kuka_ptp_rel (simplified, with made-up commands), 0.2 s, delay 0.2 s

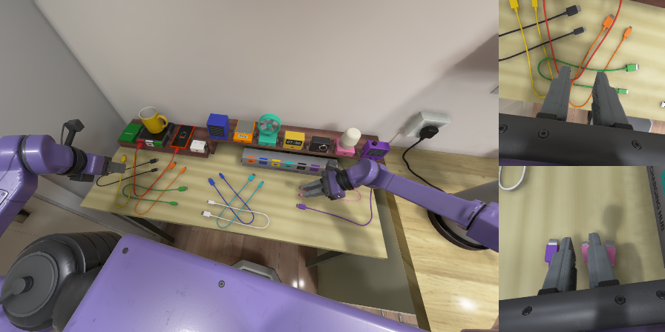R joints 82 49 67 94 123 53 -103, 462 -103 44, -15 70 -70, 98 21 0, 18. L joints 106 140 80 140 53 88 -19, 298 495 197, 43 5 -90, 12 -99 0, 28. Torso joints 827. Base. Head 16 57. Camera 118 20 680, 52 15 -84, 28 -96 0

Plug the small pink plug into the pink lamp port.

R: PTP_REL {A1 -0.66, A2 -0.30, A3 0.07, A4 -0.74, A5 0.14, A6 -0.07, A7 -0.61}
L: PTP_REL {A1 0.01, A2 -0.05, A3 -0.03, A4 -0.05, A5 0.00, A6 -0.01, A7 0.01}
